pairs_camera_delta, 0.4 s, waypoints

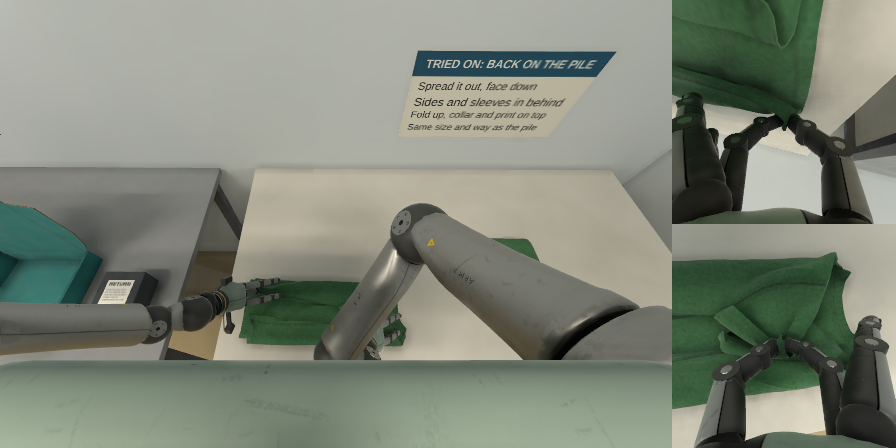R 87 282 779, 14 -2 99, 99 -1 -14, 2, tips 0 -13 144, 23 89 140, 0 6 146, -23 88 140. L -260 189 835, 24 -4 97, -97 -1 24, 1, tips 0 12 144, 23 -91 138, 0 -7 146, -23 -86 141. Base. Head 0 57. Camera 846, 0 -54 -84

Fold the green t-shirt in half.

R: position x=+0 y=+0 z=+0 grip=+41 thumb thumb_x=+0 thumb_y=-17 thumb_z=+0 index index_x=+0 index_y=+14 index_z=-11 middle middle_x=+0 middle_y=+22 middle_z=+1 ring ring_x=+0 ring_y=+14 ring_z=-11 | L: position x=+0 y=+0 z=+0 grip=+42 thumb thumb_x=+0 thumb_y=+18 thumb_z=+1 index index_x=+0 index_y=-10 index_z=-9 middle middle_x=+0 middle_y=-22 middle_z=+0 ring ring_x=+0 ring_y=-16 ring_z=-12
